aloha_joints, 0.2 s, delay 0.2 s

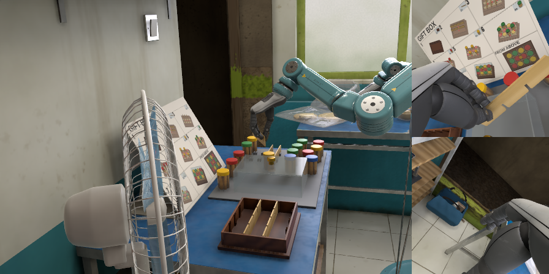R joints -26 42 16 144 32 -76 26, 316 -332 869, -6 0 -100, 100 0 -6, 96, tips 15 -12 123, 21 106 124, 4 106 125. L joints 51 36 -34 96 18 -96 58, 586 329 944, 1 3 -100, -83 -56 -2, 0, tips 15 -41 124, 21 -54 125, 4 -55 125. Torso joints 308. Base. Camera 222 1514 1300, 41 -87 -28, -91 -41 -6
[0.891, 0.622, -0.588, 1.671, 0.306, -1.681, 1.011, 0.00, 0.015, -0.041, 0.124, 0.021, -0.054, 0.125, 0.004, -0.055, 0.125, -0.453, 0.739, 0.281, 2.509, 0.555, -1.322, 0.451, 1.00, 0.015, -0.012, 0.123, 0.021, 0.106, 0.124, 0.004, 0.106, 0.125, 0.308, 0.000, 0.000, 0.000]

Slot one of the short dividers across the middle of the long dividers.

[0.795, 0.773, -0.490, 1.717, 0.290, -1.772, 1.176, 0.00, 0.016, -0.054, 0.119, 0.020, -0.045, 0.122, 0.005, -0.050, 0.123, -0.453, 0.740, 0.282, 2.511, 0.556, -1.324, 0.452, 1.00, 0.015, -0.012, 0.123, 0.021, 0.106, 0.124, 0.004, 0.106, 0.125, 0.308, 0.000, 0.000, 0.000]
